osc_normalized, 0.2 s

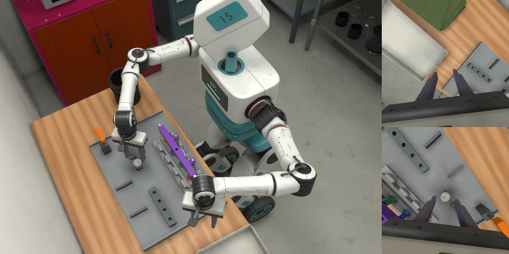R 522 0 102, 0 0 -100, 72 -70 0, 60. L 428 426 208, 0 0 -100, 74 -67 0, 50. Base. Camera 652 873 1464, -24 -53 -81, -88 47 -5

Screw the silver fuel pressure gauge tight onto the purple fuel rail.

[-0.002, 0.003, -0.053, 0.000, 0.000, 0.000, 0.07, 0.000, 0.000, 0.000, 0.000, 0.000, 0.000, 0.22, 0.000, 0.000, 0.000]
